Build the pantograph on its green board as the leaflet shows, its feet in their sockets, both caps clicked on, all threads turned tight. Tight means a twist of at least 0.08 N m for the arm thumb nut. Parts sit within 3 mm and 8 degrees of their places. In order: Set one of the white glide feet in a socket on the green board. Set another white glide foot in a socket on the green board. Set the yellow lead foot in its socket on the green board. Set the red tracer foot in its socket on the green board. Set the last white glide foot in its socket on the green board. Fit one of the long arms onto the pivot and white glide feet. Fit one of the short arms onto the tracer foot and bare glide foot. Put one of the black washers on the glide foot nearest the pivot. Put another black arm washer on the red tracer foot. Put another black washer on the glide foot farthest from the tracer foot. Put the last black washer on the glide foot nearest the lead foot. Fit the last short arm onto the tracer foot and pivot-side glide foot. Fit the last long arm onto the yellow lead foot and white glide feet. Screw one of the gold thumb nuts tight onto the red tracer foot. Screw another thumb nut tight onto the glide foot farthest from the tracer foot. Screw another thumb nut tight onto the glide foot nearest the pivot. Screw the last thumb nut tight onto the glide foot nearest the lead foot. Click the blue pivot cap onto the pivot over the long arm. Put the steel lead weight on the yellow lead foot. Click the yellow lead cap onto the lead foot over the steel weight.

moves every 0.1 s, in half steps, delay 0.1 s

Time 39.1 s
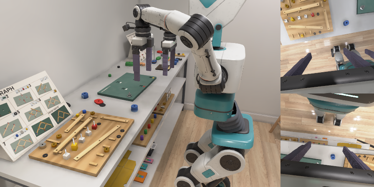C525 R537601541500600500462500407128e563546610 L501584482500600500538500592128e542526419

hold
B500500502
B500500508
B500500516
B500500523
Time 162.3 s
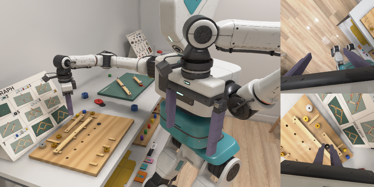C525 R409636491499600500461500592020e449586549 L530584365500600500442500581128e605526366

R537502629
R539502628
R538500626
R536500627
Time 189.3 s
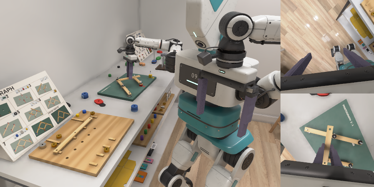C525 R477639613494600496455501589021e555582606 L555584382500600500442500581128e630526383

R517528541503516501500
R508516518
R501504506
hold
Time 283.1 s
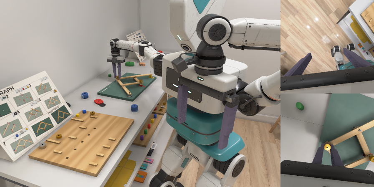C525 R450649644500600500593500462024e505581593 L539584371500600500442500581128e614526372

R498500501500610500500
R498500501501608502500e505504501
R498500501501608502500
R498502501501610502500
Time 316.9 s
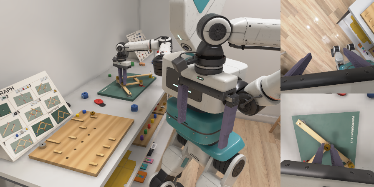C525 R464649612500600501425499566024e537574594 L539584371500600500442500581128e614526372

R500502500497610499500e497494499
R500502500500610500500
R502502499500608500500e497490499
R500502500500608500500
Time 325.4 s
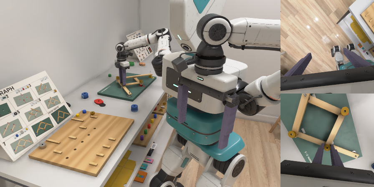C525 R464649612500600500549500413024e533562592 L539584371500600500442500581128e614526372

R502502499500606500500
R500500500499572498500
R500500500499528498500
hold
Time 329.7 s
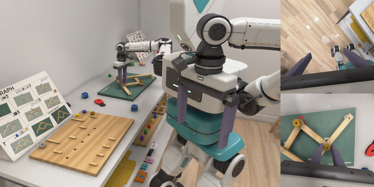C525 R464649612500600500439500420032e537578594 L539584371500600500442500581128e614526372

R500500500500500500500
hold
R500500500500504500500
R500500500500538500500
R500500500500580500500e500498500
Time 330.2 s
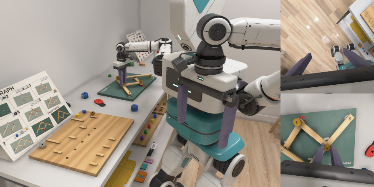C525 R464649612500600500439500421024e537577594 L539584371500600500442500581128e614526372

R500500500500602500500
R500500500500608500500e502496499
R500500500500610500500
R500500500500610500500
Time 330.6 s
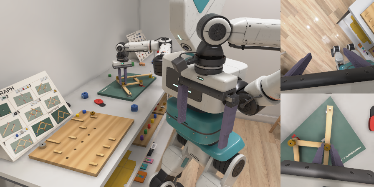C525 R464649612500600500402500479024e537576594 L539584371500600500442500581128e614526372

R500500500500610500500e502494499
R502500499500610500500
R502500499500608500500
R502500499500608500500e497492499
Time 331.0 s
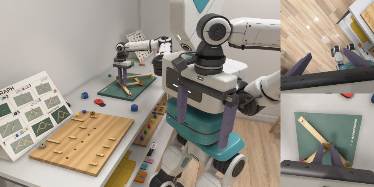C525 R464649612500600500419500558024e537574594 L539584371500600500442500581128e614526372

R502500499500610500500
R502500499500610500500
R502500499500608500500e497492499
R502500499499608498500
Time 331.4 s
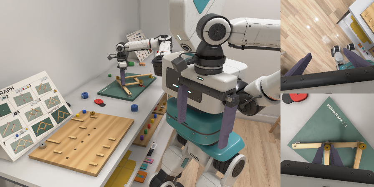C525 R464649612500600501488499599024e536572594 L539584371500600500442500581128e614526372

R500500500497610499500
R500500500500610500500e499490498
R502500499500608500500
R500500500500608500500
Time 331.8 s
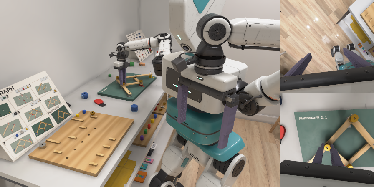C525 R464649612500600500565500576024e536570593 L539584371500600500442500581128e614526372

R500500500499610498500e494484497
R500500500499610498500
R502500499500610500500e498484497
R502500499500608500500
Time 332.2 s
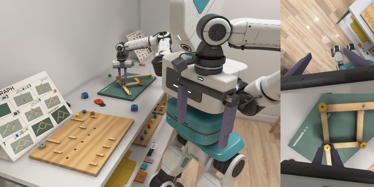C525 R464649612500600500600500503024e535566593 L539584371500600500442500581128e614526372

R500500500500608500500e494484497
R500502500499610498500
R500500500499610498500
R502500499500606500500e490480494
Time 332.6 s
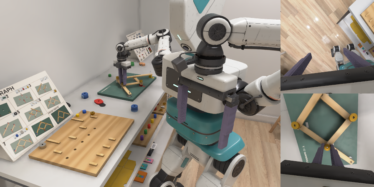C525 R464650612500600500570500429024e534562592 L539584371500600500442500581128e614526372

R502500499500584500500
R502500499499554498500
R500500500499538498500
R500500500499536498500e496498500
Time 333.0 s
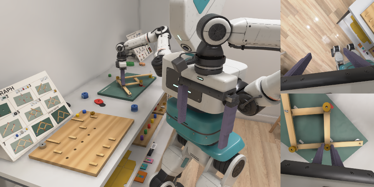C525 R464650612500600500515500401024e532558590 L539584371500600500442500581128e614526372

R502500499500536500500
R501500497500534500500e480462486
R502500499500524500500e467446479
R500500500
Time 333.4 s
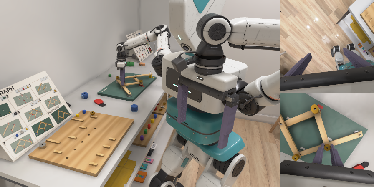C525 R464650612499600500488500401024e530554589 L539584371500600500442500581128e614526372

R500500500499502498500
hold
R500500500500500500510
R500500500500500500508
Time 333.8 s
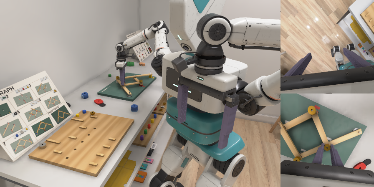C525 R464650612500600500483500401024e528551588 L539584371500600500442500581128e614526372

hold
hold
R500500500
R500500500500472500500
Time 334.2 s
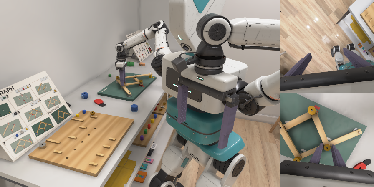C525 R464650612500600500483500401033e528551588 L539584371500600500442500581128e614526372

R500500500500428500500
R500500500500400500500
R500500500500394500500e518528511
R500500500500394500500
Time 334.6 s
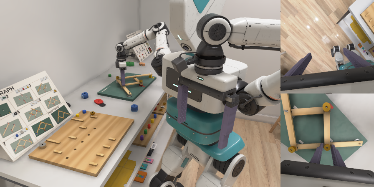C525 R464650612500600500528500404032e529553589 L539584371500600500442500581128e614526372

R500500500500394500500
R500500500500392500500e511524507
R500500500500392500500
R500500500500394500500
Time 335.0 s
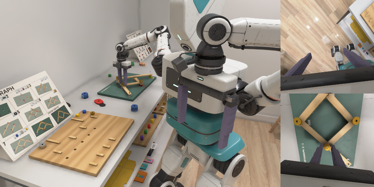C525 R464650612500600500589500455032e532559591 L539584371500600500442500581128e614526372

R500500500500394500500e510522506
R500500500500392500500
R500500500500392500500
R500500500500394500500e507520505
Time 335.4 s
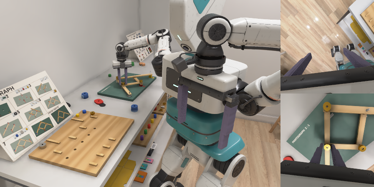C525 R464650612500600500594500534032e534563592 L539584371500600500442500581128e614526372

R500500500500394500500
R500502500500392500500
R500500500500392500500e506518503
R500500500500394500500
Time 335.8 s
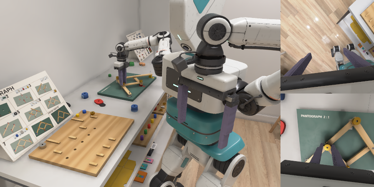C525 R464650612500600500540500592032e535567593 L539584371500600500442500581128e614526372

R500500500500394500467
R500500500500422500500
R500500500500466500500e501510502
R500500500500492500500
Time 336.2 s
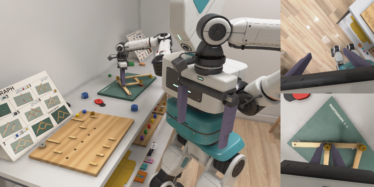C525 R464650612500600500469500595032e536569593 L539584371500600500442500581128e614526372

hold
R500500500
hold
R500500500500528500500
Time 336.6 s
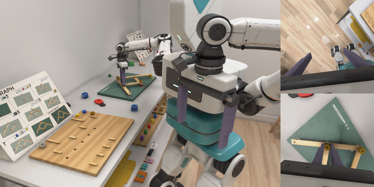C525 R464650612500600500465500594024e536570593 L539584371500600500442500581128e614526372

R500500500500574500500
R500500500500600500500e495488499
R500500500500606500500
R500500500500608500500
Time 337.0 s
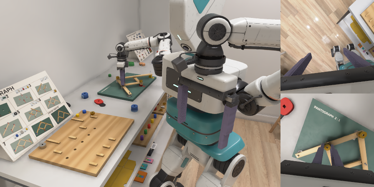C525 R464650612500600500521500598024e535568593 L539584371500600500442500581128e614526372

R500500500500610500500e496486498
R500500500500608500500
R500500500500608500500
R500500500500608500500e497482495
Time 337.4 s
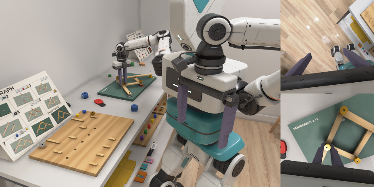C525 R464650612500600500586500551024e534565593 L539584371500600500442500581128e614526372

R500500500500608500500
R500500500500580500500
R500500500500536500500
hold
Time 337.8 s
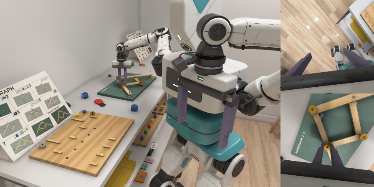C525 R464650612500600500599500488024e533561591 L539584371500600500442500581128e614526372

hold
R502500499500528500500e500500500
R502500499500556500500
R500500500500564500500
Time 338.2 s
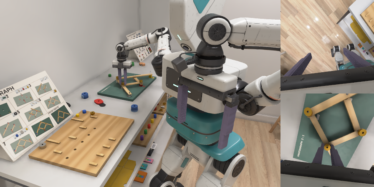C525 R464650612499600500596501472024e533560591 L539584371500600500442500581128e614526372

R500500500499564498500
R500500500499566498500e492490498
R502500499499566498500
R502500499500566500500
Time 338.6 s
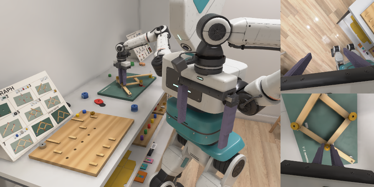C525 R464650612500600500571500430024e532558590 L539584371500600500442500581128e614526372

R502500499500564500500
R502500499499548498500e494492497
R500500500500490500500
hold
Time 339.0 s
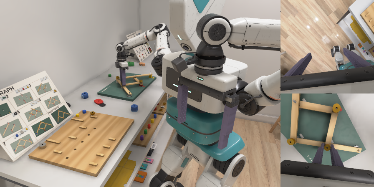C525 R464650612500600500541500409024e530554589 L539584371500600500442500581128e614526372

hold
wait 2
R499500498500500500511
hold
hold
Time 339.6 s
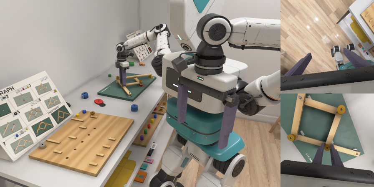C525 R464650612500600500551501414024e531555590 L539584371500600500442500581128e614526372

hold
hold
hold
R501496502500498500500
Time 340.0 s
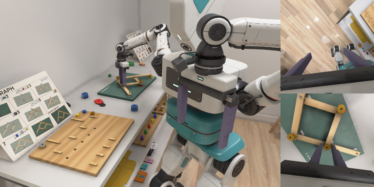C525 R464650612499600500551501414035e531555590 L539584371500600500442500581128e614526372

R500470500500492500500
R495444491500484500500
R481438455500466500500
R467448418500450500500
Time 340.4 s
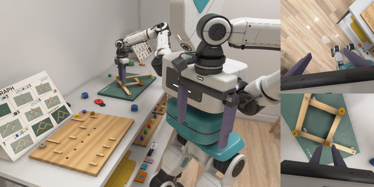C525 R463642610499600500559501419035e532553589 L539584371500600500442500581128e614526372

R457472393499446498500e481494499
R453492382499450498500e465504504
R449500379497452499500e454506503
R449500379498452501500e442510503
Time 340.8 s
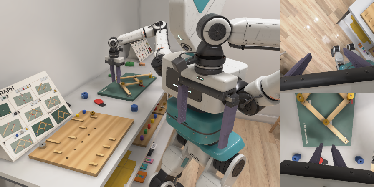C525 R453636586500600501585500448035e528551588 L539584371500600500442500581128e614526372

R452500380498452501500e435516503
R452502380500452500500e424522500
R452502380500452500500e413530497
R450502381497452499500e405542492
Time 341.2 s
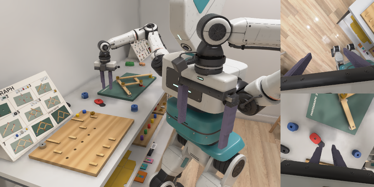C525 R443636560500600501598500483035e513554588 L539584371500600500442500581128e614526372

R450506381497454499500e400556486
R451514383498456501500e395576477
R455528390498454501500
R461542403498452501500
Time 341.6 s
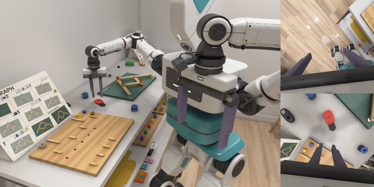C525 R432638534500600500598500518035e491566585 L539584371500600500442500581128e614526372

R472544431498460501500
R483536459499472503500
R493520483499486503500
hold
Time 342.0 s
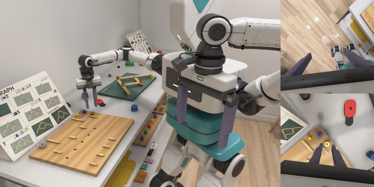C525 R427647521500600500590500543035e476584578 L539584371500600500442500581128e614526372

R500500500500500500500
hold
hold
R498512501500488500500
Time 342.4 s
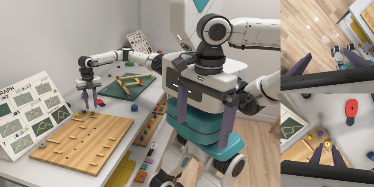C525 R427647521500600500590500544035e476585577 L539584371500600500442500581128e614526372

R500526500500480500500
R500538500500482500500
R501540502500488500500
R500532500
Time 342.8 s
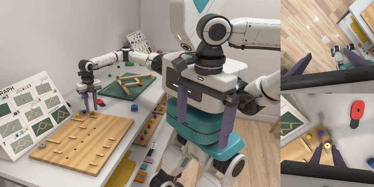C525 R426653521500600500584500554035e476585577 L539584371500600500442500581128e614526372

R500520500
R500510500
hold
R500500500
